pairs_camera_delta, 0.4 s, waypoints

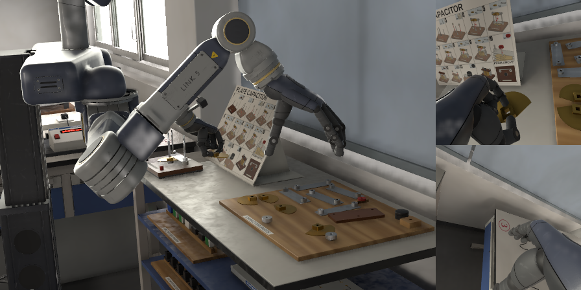R 149 6 1165, 5 97 24, 100 -4 -5, 96, tips 15 -12 123, 21 106 124, 4 106 125, -13 107 122, -28 104 102. L -9 36 2048, 29 96 4, -60 21 -77, 9, tips 18 -30 107, 18 -62 109, 6 -45 62, -10 -42 56, -22 -42 51. Base. Camera 651, -5 -97 -24

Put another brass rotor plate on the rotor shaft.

R: position x=+0 y=+0 z=+0 thumb thumb_x=+0 thumb_y=+0 thumb_z=+0 | L: position x=-65 y=-49 z=+118 rotation rx=-0.6 ry=-16.9 rz=-4.0 grip=-9 thumb thumb_x=+0 thumb_y=-7 thumb_z=-3 index index_x=+2 index_y=+9 index_z=-4 middle middle_x=+0 middle_y=+1 middle_z=+1 ring ring_x=+0 ring_y=+0 ring_z=+0 little little_x=+0 little_y=+0 little_z=+0 | base forward=+0 left=+0 turn_left=+0.0
